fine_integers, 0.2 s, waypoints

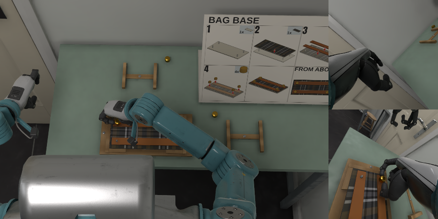R 447 37 23, 0 0 -100, 49 87 0, 5, tips 8 33 106, 29 60 108, 7 45 69. L 504 274 119, 41 -7 -91, -89 16 -42, 19, tips 17 -23 106, 17 -70 108, 6 -43 74. Base. Camera -52 -124 1310, 39 2 -92, 3 -100 -1
44659,3740,2272,-8018,-30348,-29,464,755,3274,10580,2892,5971,10755,661,4505,6933,50377,27397,11867,-18176,21598,-4704,1872,1715,-2309,10637,1705,-7032,10779,642,-4329,7422,0,0,0

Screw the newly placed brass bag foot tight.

44674,3735,2276,-8024,-30350,-30,0,1381,4149,10372,2371,5122,10458,662,4505,6857,50393,27382,11880,-18176,21599,-4704,1878,1678,-2296,10685,1678,-7022,10711,644,-4339,7422,-10,-21,0
